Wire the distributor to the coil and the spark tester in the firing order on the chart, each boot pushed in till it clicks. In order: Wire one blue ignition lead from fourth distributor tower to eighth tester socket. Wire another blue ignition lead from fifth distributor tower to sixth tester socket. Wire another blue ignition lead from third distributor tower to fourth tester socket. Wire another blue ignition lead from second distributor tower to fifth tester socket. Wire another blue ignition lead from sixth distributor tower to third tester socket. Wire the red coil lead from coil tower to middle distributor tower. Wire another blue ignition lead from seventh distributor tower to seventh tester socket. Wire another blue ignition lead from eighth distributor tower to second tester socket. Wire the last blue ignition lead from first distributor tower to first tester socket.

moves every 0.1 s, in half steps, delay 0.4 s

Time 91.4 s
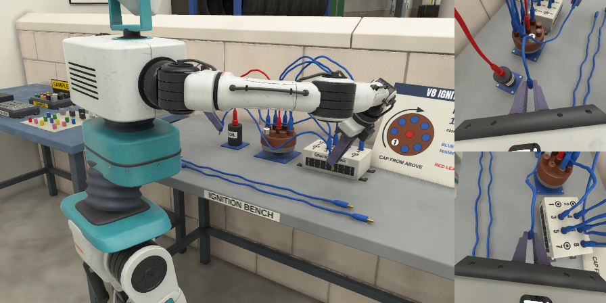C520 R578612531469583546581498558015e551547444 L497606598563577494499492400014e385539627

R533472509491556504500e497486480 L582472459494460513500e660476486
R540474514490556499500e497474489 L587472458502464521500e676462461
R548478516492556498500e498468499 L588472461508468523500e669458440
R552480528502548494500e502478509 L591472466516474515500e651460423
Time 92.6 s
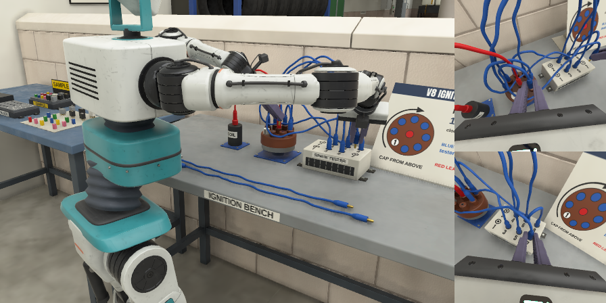C520 R600602545517574566596502473015e549541437 L546593580561568541557498418014e453533605

hold
L500500500502500501500
hold
R502504501502500501500 L502506501
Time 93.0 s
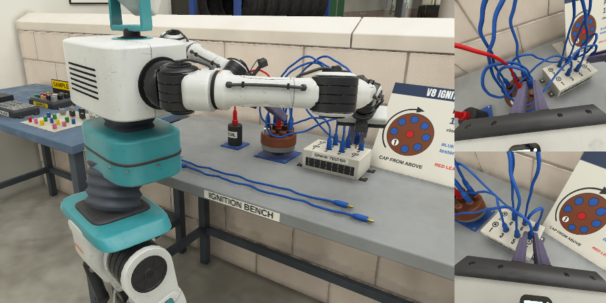C520 R600602546519571568596500473015e549542437 L547593581564564543556499417014e453534605

R502516501504500499500 L502520501
R502528499 L502530501502500499500
R501528498502500499500 L502530501
R500526500 L499528502
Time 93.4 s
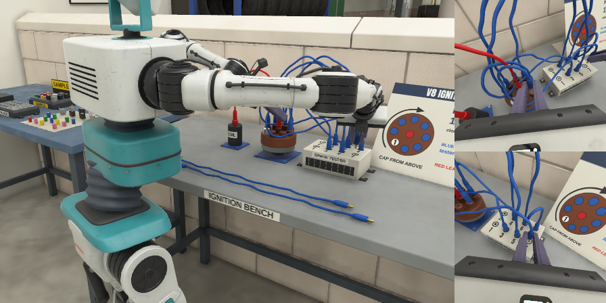C520 R600603546519571568596500473015e549542437 L547594581563564543556500417014e453534605

R500528500 L499530502
R500536500 L499540502e502516499
R502546501 L501546502e505518495
R502546501 L501544502e502520499
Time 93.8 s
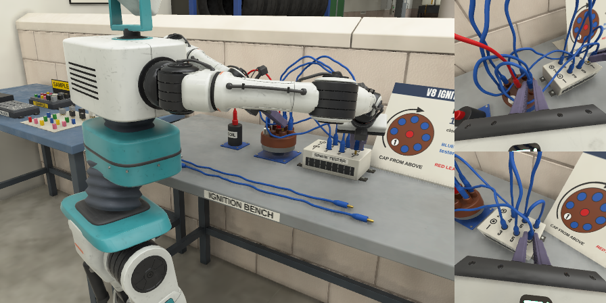C520 R600608546520569570596500473015e549545437 L547599581564563544556501417014e454538604

L501538502e503516497
R501538498 Le500510500
hold
hold
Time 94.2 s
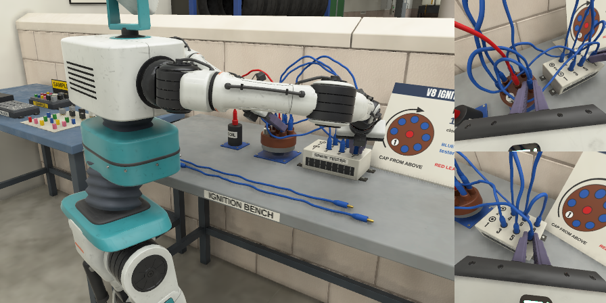C520 R600611546521567572596499473015e549547437 L547602581566560545556500417014e455541604

R500520500495500503500 L502520501496500505500
R500506500500500500514 L500504500499500502515
R500502500500500500506 L500500500500500500506
hold
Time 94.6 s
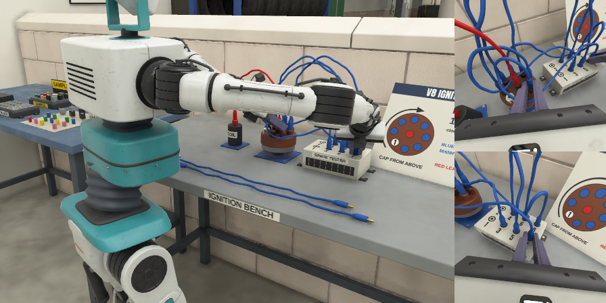C520 R600611546521566572596499473015e549548437 L547602581566560545556500417014e455541604

hold
hold
L501500498
R498498499 L499498498
